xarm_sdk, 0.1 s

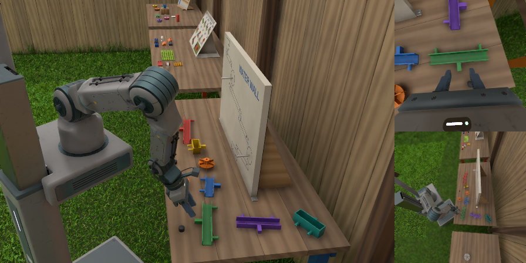R 267 -321 79, 31 -33 -89, -73 -69 0, 44. Base. Camera -401 -986 967, 61 60 -52, 71 -71 2
arm.set_servo_cartesian([266.5, -321.1, 78.9, 179.7, -27.2, -46.3])
arm.set_gripper_position(338)
base.move(0.0, 0.0, 0.0)

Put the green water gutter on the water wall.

arm.set_servo_cartesian([270.0, -323.4, 70.0, 180.0, -27.2, -46.5])
